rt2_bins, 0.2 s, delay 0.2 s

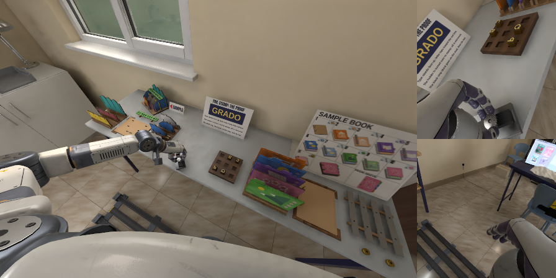R -47 -681 955, 1 -38 -92, -100 -2 0, 96, tips 15 -12 123, 21 106 124, 4 106 125, -13 107 122, -28 104 102. L 482 231 800, 0 1 -100, -61 79 1, 18, tips 16 -30 124, 24 -63 125, 6 -63 125, -9 -41 58, -21 -41 52. Base. Head 10 50. Camera 126 13 1427, 63 11 -77, 17 -99 0

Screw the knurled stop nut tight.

0 128 128 128 128 128 128 0 128 128 128 128 128 128 128 128 128 128 128 128 128 128 128 127 128 129 128 129 63 247 128 128 128 128 128 128 128 128 128 128 128 128 128 128 128 128 128 128 128 128
